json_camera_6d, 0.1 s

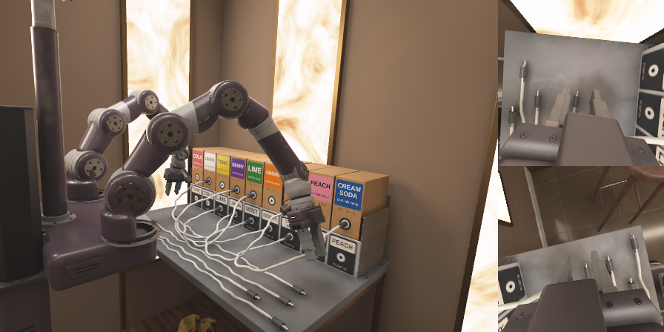R 178 234 774, 24 96 -17, -76 8 -65, 34. L -364 121 1375, -31 83 47, 79 -6 61, 34. Base. Camera 488, 5 -99 -16
{"right": {"position": [0.178, 0.234, 0.774], "rotation": [0.605, -0.280, -0.745, -0.760, 0.075, -0.645], "gripper": 0.034}, "left": {"position": [-0.364, 0.121, 1.375], "rotation": [-0.535, -0.556, 0.637, 0.788, -0.055, 0.613], "gripper": 0.034}, "base": [0.000, 0.000, 0.000]}

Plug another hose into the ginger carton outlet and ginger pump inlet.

{"right": {"position": [0.177, 0.275, 0.781], "rotation": [0.605, -0.283, -0.744, -0.759, 0.076, -0.647], "gripper": 0.034}, "left": {"position": [-0.365, 0.156, 1.380], "rotation": [-0.534, -0.556, 0.637, 0.789, -0.058, 0.611], "gripper": 0.034}, "base": [0.000, 0.000, 0.000]}
